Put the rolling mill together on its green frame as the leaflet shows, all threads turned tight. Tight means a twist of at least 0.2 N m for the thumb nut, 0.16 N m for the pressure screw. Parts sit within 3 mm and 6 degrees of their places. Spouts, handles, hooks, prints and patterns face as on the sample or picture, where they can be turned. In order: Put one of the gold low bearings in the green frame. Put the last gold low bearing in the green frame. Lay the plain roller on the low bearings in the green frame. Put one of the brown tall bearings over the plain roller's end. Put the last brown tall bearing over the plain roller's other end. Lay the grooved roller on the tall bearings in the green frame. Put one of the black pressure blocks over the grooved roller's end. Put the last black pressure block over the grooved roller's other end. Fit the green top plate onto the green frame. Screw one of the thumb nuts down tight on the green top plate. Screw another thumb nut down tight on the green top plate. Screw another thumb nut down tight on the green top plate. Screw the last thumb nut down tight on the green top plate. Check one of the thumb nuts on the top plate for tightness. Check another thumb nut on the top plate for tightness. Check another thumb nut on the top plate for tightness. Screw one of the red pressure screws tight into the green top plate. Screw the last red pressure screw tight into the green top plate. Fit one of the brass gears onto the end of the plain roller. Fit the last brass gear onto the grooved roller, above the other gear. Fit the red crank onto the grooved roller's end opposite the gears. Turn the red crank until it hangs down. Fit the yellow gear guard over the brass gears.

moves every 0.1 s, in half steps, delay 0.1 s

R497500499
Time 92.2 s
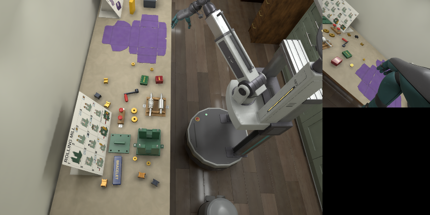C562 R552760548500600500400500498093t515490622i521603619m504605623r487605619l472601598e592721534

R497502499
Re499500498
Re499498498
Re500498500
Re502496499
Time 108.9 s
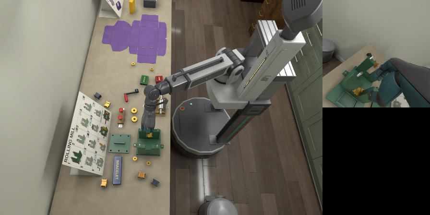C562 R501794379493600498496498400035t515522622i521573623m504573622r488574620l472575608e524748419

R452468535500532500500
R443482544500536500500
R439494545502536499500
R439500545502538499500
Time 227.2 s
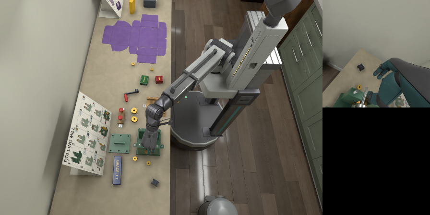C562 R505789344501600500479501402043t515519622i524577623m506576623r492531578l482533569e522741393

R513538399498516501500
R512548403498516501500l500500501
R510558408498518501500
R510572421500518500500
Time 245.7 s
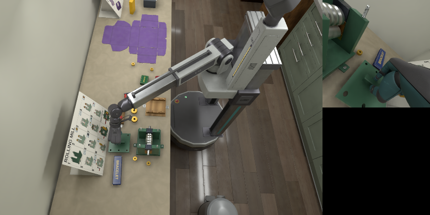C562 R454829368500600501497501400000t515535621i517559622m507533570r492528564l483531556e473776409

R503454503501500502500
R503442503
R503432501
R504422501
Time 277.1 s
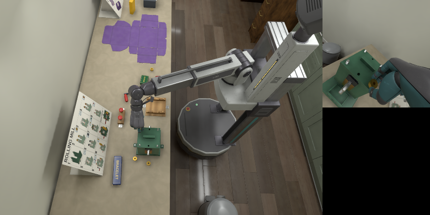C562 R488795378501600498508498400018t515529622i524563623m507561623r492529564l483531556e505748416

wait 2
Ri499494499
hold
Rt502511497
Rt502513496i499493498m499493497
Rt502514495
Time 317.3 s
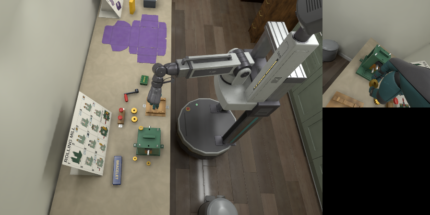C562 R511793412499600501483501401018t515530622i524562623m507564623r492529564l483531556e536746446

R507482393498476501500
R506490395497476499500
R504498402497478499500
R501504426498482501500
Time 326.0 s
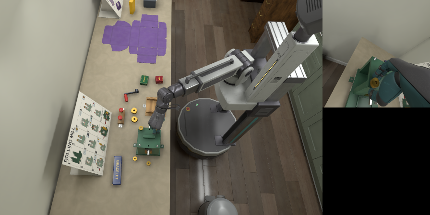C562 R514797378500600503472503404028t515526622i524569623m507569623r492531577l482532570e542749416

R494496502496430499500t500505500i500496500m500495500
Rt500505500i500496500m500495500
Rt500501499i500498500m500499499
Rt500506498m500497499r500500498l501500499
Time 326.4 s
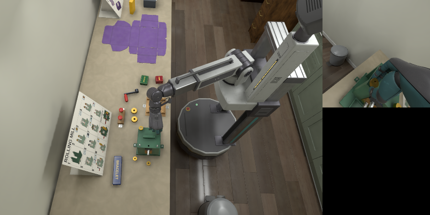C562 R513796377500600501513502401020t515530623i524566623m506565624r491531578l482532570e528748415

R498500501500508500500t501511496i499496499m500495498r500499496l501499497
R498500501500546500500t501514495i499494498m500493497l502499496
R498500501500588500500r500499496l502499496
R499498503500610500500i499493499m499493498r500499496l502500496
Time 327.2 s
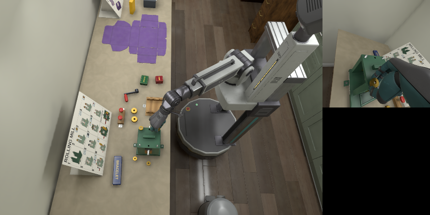C562 R514797377502600501420502440018t515531622i524565623m506564623r492529571l484530562e550749413

R498500501501614502500r500499496
R496500501503616501500r500499496l500501499
R497500503502616499500
R497500503502616499500
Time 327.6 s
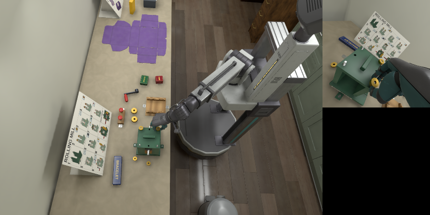C562 R514797377502600499402502518018t515531622i524564623m506564623r492528567l484530558e559749397

R497500503502616499500t501510497i499495499m500496498r500500498l500500499
R495500504502616499500t500504499i500498500m500499500r500500499l501500500
R497500503502600499500t499500500i500501500m500501500r500500501l500500501
R497500503504522499500l500500501
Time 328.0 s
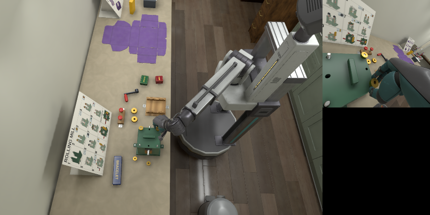C562 R514796377500600498446502584020t515529622i524564623m506564623r492528566l483530557e550748377

R497500503502440499500t501500500i500502500m500501500
R499498503500396500500i500502500m500502500
R499498503500386500500t501499499i500504500m500504500
R499500503500384500500t500497499m500504500
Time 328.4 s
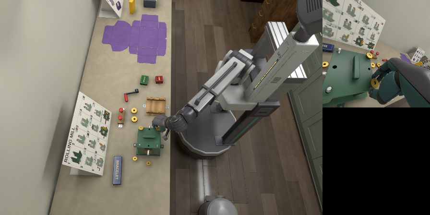C562 R513796377501600499417502556023t515528622i524566623m506566623r492528567l483530558e554748381

R499500503498384501500m500503500
R499498503498384501500t500498500i500501500m500502500r500501503l500500502
R497496503497386503500l500501505
R496498501496386501500r499502506l500500505
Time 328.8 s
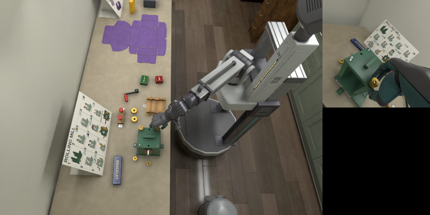C562 R514797377502600502403503476029t515525622i524569623m506570623r492528569l483530559e558749401

R496498501496386501500t500502500i500498500m501498500r499503508l499502511
R494496502496386501500t500505500i500495500m501495500
R495496504498384501500
R496498501497384499500t500504500i500495500m500495500l500501502
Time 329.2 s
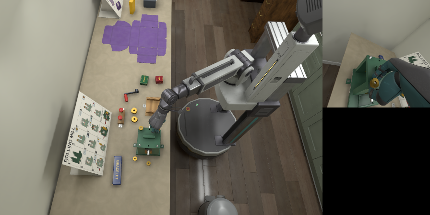C562 R514797377500600502452502412024t515528622i524566623m507567623r491531578l482532570e547749415

R496498501497400499500t500504500i500499500m499500500
R497498503497478499500t500502499i499498499m500498499
R497500503499560498500t501508497i499495499m500496498r500499497l501500498
R501500502499604498500t501512496i499492498m500493498r500499496l502499496
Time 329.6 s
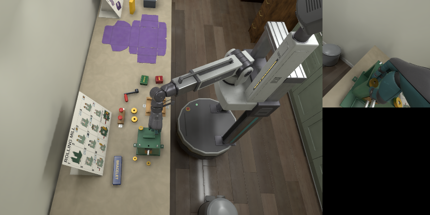C562 R513797377500600502489502401020t515530622i524565623m506565623r491532578l482532570e532748416

R501498502498614501500r500499496
R499498503498614501500t503512497i498492499r500499496l502499496
R499498503500614500500m500493497r500499496l501499496
R498500501500614500500r500499496l501499496
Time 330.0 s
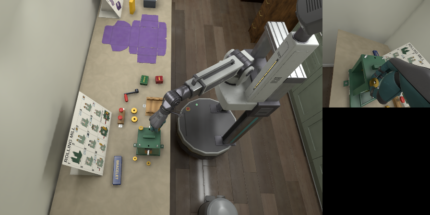C562 R513797378502600501421502439018t514532621i524565623m506564623r492530574l483531565e551749413

R498500501501616502500i499491498r500499496l501499496
R498500501503616501500m499494498r500499496l501500497
R496500501503616501500t502512496r500499496l501500498
R496500501502616499500r500499496l500501498
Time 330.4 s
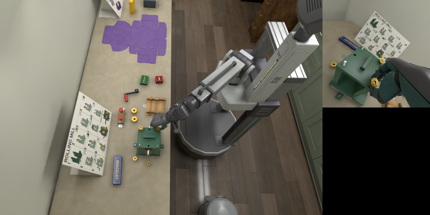C562 R514797377502600499402502518018t515531622i524564623m506563622r492529570l484530560e559749397

R496500501502616499500t502509497i499494499m500496499
R497500503502616499500t501503499i500498500m500499500r500501500l500500501
R497500503502600499500t500501500i500501500m500501500r500501502l500500501
R496500501501522497500t500501500i500502500m500502500
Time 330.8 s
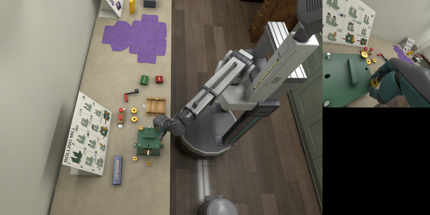C562 R514796377500600498446502584019t515529622i524564623m506563622r492529568l483530559e550748377

R496500501501440497500t501501500i500502500m500502500r500500501l501500501
R499500503502396499500t501500500i500502500m500502500
R499500503501386502500t501498500i500504500m500503500
R499498503498384501500t500496499i500505500m500504500
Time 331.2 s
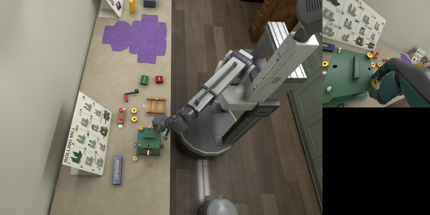C562 R513797377501600499417502555023t515528622i524566623m506565623r492529570l484530560e553748381

R499498503498386501500
R496498501499386503500i500502499r500500503l499500503
R496498501499386503500m500501500l499501505
R497498503498386501500r500500504l499500504
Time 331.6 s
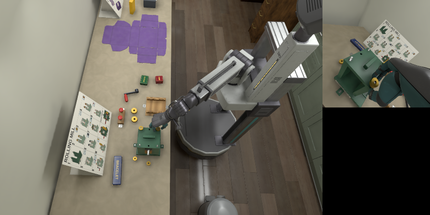C562 R514797377502600501403502476030t515525621i524570623m506569623r492529571l483530561e558749401

R497498503496386499500r499502505l499501507
R494498502496386499500i499500500m500501500
R494498502498386501500t500501500m500499500r499502503l500502506
R496498501498384501500t500504500i500497500m500496500
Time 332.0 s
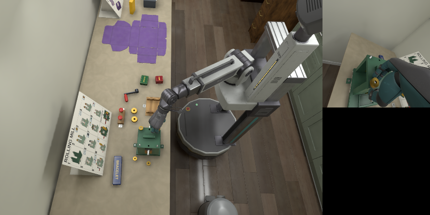C562 R514797378501600502452502412031t515525621i524571623m506570623r491531577l482531568e547749415

R496496501497392499500i500493500l500501502
R496496501497432497500i500495500m500496500
R496498501497472497500t500503500i500496500m500501500
R499500503499494498500t500503501i500501500m500501500
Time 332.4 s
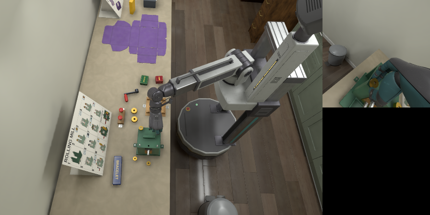C562 R513797377499600501512501401022t515528621i524566623m506566623r491532579l482532570e529748415

Ri500502500
Ri499500500
R498500501499508498500t500504498i499496499m500497499r500499498l501500500
R498500501500546500500t501508497i499493499m500495499r501499496l501499497
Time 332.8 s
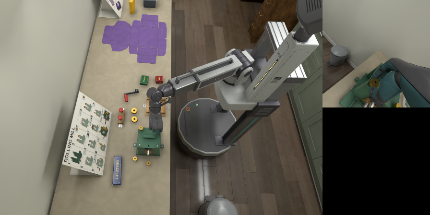C562 R513797377500600501512501401021t515530622i523567623m506567623r491532579l482532570e528748415

R499500503500588500500t501506498i500496500m500497499l502499496
R499498503500610500500t501507498i500496500m500498500r500499496l502499496
R499500503500614500500t502508498i499495499m500497499r500499496l502500496
R499500503500614500500t503509497i499493498r500499496l501499496
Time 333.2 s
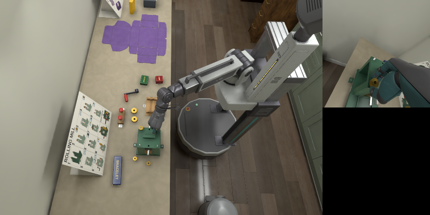C562 R513797378502600502452502412019t514532621i524566623m506565622r492531575l483531566e542749416

R498500501501614502500t503510497i499493498m500496498r500499496l501499496
R498500501501614502500t504511496i499492498m500495498r500499496l501499496
R498498501501614502500r500499496
R496498501501616502500r500499496
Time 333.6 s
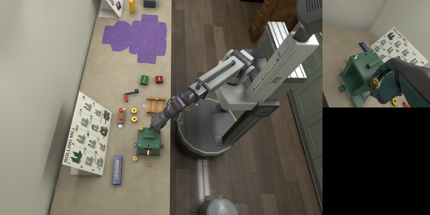C562 R514797378502600500403502476017t514532621i524565623m506564622r492529570l484530560e556749406

R496500501503616501500r500499496l500501499
R496500501502616499500
R496500501502616499500t502509497i499494499m500498499
R494500502502616499500t501503499i500498500m500499500r500501500l500500501
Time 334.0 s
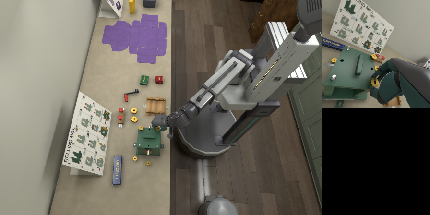C562 R514797377501600498418502557017t515532621i524565623m506563622r492528567l484530558e556749387

R495498504504600499500t500501500i500501500m500501500r500500501
R497498503504522499500t501500500r500500501
R497500503502438499500t501500500i500502500m500502500l501499500
R499500503500396500500i500502500
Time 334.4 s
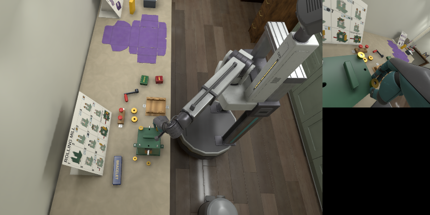C562 R513797377500600499445501583021t514529622i524565623m506564622r492529568l484530559e547748374

R499500503500386500500t500499499i500504500m500503500
R499498503500384500500t500498499i500503500
R497498503498386501500
R497498503498386501500t500498500m500501500r500501503l500500503
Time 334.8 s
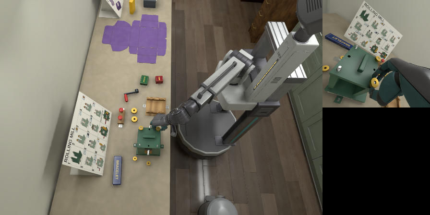C562 R514797377502600500401502517026t514527621i524569623m506567622r492528569l484529558e558749391

R497498503498386501500m500502501r499502505l499502506
R497498503496384501500t501499501r499502506l499501506
R496498501496386501500t501500501i499499500m500501501r499502506l498503510
R496498501496386501500t501504501i499496500m500496500
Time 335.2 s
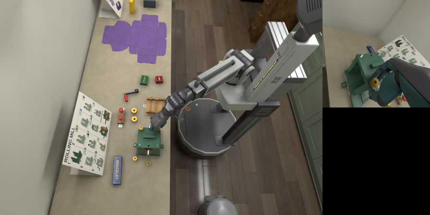C562 R514797378502600502421502438028t515526621i524569623m506569623r491530575l483530564e554749409

R496498501498386501500
R496498501497384499500t500505500i500495500m500495500
R496498501497400499500t500501500i500499500m501500500
R495498504497478499500t500506498i500498499m500498499r500499498l501500499
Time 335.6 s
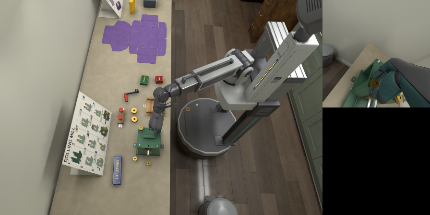C562 R514797377500600502491502400021t515530622i524566623m506565623r491532578l481532570e537749416

R497498503499562498500t501511496i499495499m500496498r500499496l502499496
R501498504499604498500
R501498502497612499500t502510497i499493499m500496499r500499496l502499496
R498498501500614500500t503510497i499493498m500495498r500499496l502500496
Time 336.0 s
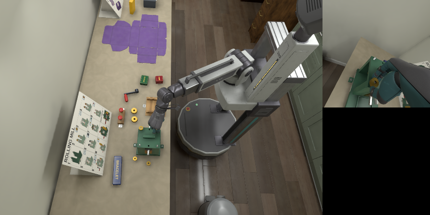C562 R513797378501600502452502413018t514532621i524566623m506565622r491531575l483531566e542749416

R498500501500614500500t504511497i499491498m500493498r500499496l501500496
R498500501501614502500r500499496l501499496
R498498501501616502500r500499496l500499496
R498500501503616501500m499495498r500499496
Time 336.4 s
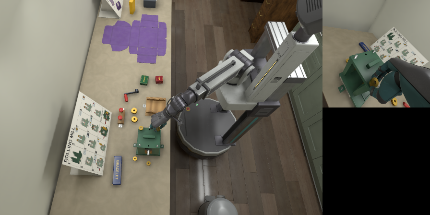C562 R514797378502600500403502476017t515532621i524565623m507563622r491529571l483530561e557749406

R498500501502616499500t503512496r500499496l500500498
R496500501502614499500r500500496l501501498
R496500501502614499500t502509497i499494499m500497499r500500497l500501499
R496500501502616499500t501503499i500498500m500499500r500500501l500500501
